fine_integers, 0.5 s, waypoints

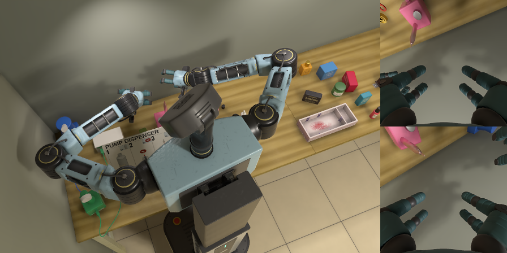R 517 -82 283, 68 41 -61, 17 72 67, 60, tips 19 -38 120, 19 38 120, -19 38 120, -19 -38 120. L 501 72 294, 60 -29 -74, 50 86 7, 59, tips 19 38 120, 19 -38 120, -19 -38 120, -19 37 120. Base. Camera -298 184 1472, 42 -18 -89, -45 -89 -3
51732,-8182,28309,5512,22986,8111,5993,1858,-3815,11990,1857,3797,12014,-1857,3795,12011,-1857,-3787,11978,50134,7245,29394,6619,23221,-1569,5929,1856,3797,12005,1857,-3752,12007,-1857,-3805,11989,-1857,3728,11953,0,0,0

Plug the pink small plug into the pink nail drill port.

51774,-8191,28267,5510,22989,8102,6025,1857,-3837,11992,1857,3833,12018,-1857,3833,11970,-1857,-3823,11982,50009,7151,30160,6461,22846,-1664,5916,1858,3803,12018,1857,-3769,12022,-1857,-3838,11980,-1857,3771,11963,-11,-7,-3
